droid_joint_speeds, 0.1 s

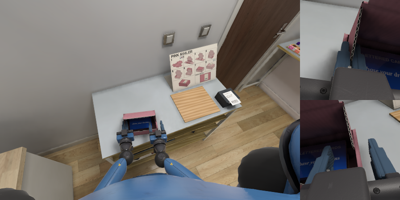R joints -41 -22 97 -87 -41 98, 441 -93 114, 97 -2 -24, -2 -100 0, 60. L joints -35 -17 90 -91 -35 103, 478 96 100, 97 3 -23, 3 -100 3, 6. Torso joints 822. Base. Head -8 56. Camera 101 -10 887, 56 -8 -83, -14 -99 0

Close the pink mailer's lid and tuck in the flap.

[-0.08, -0.15, 0.64, 0.91, -0.09, -1.84, 0.36, 0.02, 0.00, 0.00, 0.00, 0.02, 0.00, 1.00, 0.000, 0.000, 0.000, 0.00, 0.00, 0.00]
